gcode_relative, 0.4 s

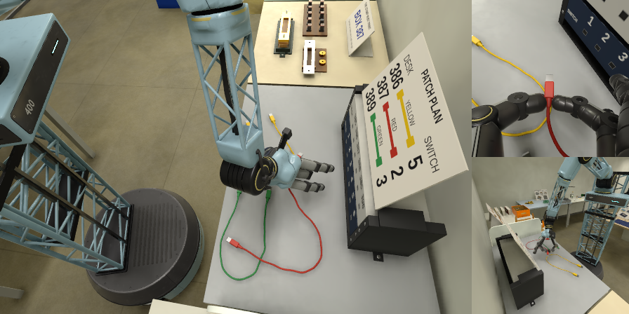R 741 -81 927, 54 45 -71, 69 -71 8, 6, tips 0 -17 158, 30 95 176, 0 12 160, -30 95 176. Camera 586 -493 1625, -2 55 -83, 99 -11 -9

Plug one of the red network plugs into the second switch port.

G91 G1 X33.7 Y21.5 Z-0.5 A0.8 B0.5 C-25.3 S0.0
